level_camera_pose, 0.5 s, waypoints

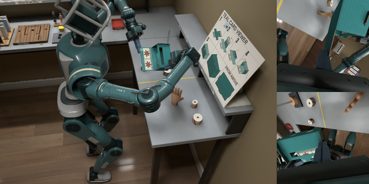R 165 861 1017, -42 76 50, 12 59 -79, 1. L 17 830 1117, 31 65 -70, 42 -75 -51, 0. Base. Camera 1124, 1 72 69, 100 -1 0
R541715504458576550512559421001 L504707529531565430542425449000 B500500500

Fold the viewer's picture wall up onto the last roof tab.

R541715504458576550512559421000 L520699522531565430542425449000
